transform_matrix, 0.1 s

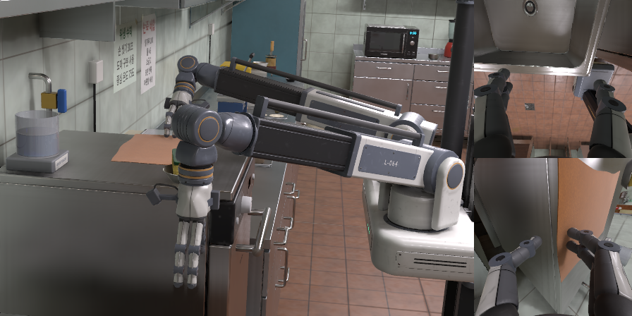R 688 -141 1163, 4 72 -69, 0 69 72, 39, tips 0 -26 146, 12 30 147, -12 29 147. L 491 625 1129, 0 0 -100, 0 -100 0, 126, tips 0 75 145, 12 -74 147, -12 -74 147. Camera 293 1806 1632, 11 -96 -25, -99 -12 4
right matrix: -0.999 -0.001 0.036 0.688 0.025 0.693 0.721 -0.141 -0.026 0.721 -0.692 1.163; gripper: 0.039; thumb: 0.000 -0.026 0.146; index: 0.012 0.030 0.147; middle: -0.012 0.029 0.147
left matrix: 1.000 0.000 -0.001 0.491 0.000 -1.000 -0.001 0.625 -0.001 0.001 -1.000 1.129; gripper: 0.126; thumb: 0.000 0.075 0.145; index: 0.012 -0.074 0.147; middle: -0.012 -0.074 0.147

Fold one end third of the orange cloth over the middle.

right matrix: -0.999 -0.001 0.036 0.687 0.025 0.696 0.718 -0.143 -0.026 0.718 -0.696 1.161; gripper: 0.021; thumb: 0.000 -0.021 0.146; index: 0.012 0.029 0.146; middle: -0.012 0.024 0.147
left matrix: 1.000 0.000 -0.001 0.492 0.000 -1.000 0.000 0.624 -0.001 0.000 -1.000 1.129
